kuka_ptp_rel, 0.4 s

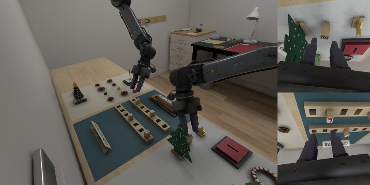R joints 53 46 -127 107 18 -50 89, 354 -188 106, 54 13 -83, -24 97 -1, 33. L joints 14 20 -75 84 59 -92 83, 339 180 76, 15 45 -88, -95 31 0, 33. Torso joints 785. Base. Camera 697 416 505, -44 -73 -52, -83 55 -7

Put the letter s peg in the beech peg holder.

R: PTP_REL {A1 4.99, A2 6.04, A3 3.09, A4 -7.23, A5 -13.59, A6 31.45, A7 -21.20}
L: PTP_REL {A1 -0.47, A2 -0.14, A3 0.84, A4 -0.09, A5 -0.20, A6 0.39, A7 -0.34}
SET_torso({t1 1.1})
